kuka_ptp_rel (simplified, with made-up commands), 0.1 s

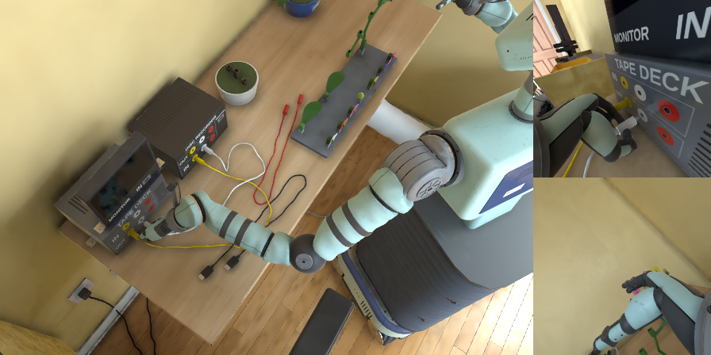R joints 23 40 -7 120 -101 27 -132, 489 -126 325, 7 99 12, 98 -9 19, 81, tips 13 -10 103, 18 89 104, 3 90 105. L joints -3 48 35 73 30 -67 113, 316 795 26, 51 20 -84, 35 -94 -1, 5, tips 16 -26 91, 15 -49 91, 6 -38 53. Torso joints 243. Base. Camera -211 701 1182, 41 -20 -89, -44 -90 0

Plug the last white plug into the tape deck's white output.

L: PTP_REL {A1 0.47, A2 0.19, A3 -0.17, A4 -0.55, A5 -0.08, A6 0.13, A7 -0.13}
L: GRIP(0.0)
